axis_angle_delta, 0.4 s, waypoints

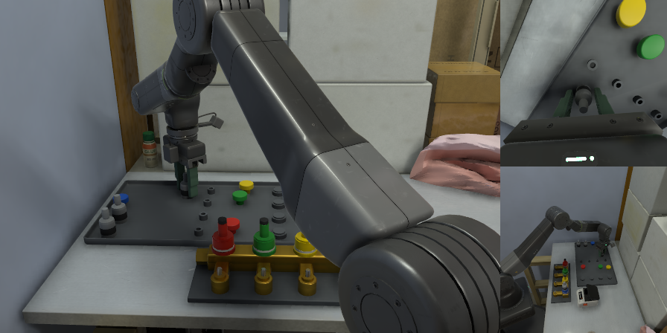R 751 83 776, 0 -1 -100, -94 -33 0, 41. Base. Camera -186 249 1228, 87 -30 -39, -33 -94 -1

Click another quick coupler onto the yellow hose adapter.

position: 0.1 0.0 0.0; gripper: 0.1
base: 0.0 0.0 0.0
